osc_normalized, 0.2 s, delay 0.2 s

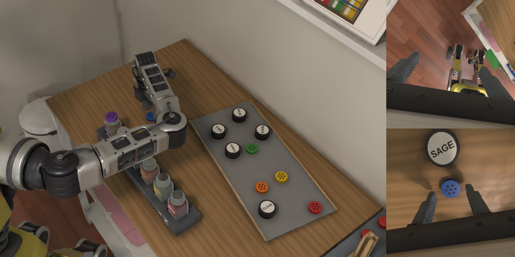R 520 -237 854, 0 0 -100, -54 -84 0, 54. L 348 249 1169, 0 0 -100, 0 -100 0, 110. Base. Camera -479 -719 1973, 64 21 -74, 31 -95 0

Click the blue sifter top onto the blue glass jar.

[-0.001, 0.001, -0.019, 0.000, 0.000, 0.000, 0.75, 0.000, 0.000, 0.000, 0.000, 0.000, 0.000, -1.00, 0.000, 0.000, 0.000]
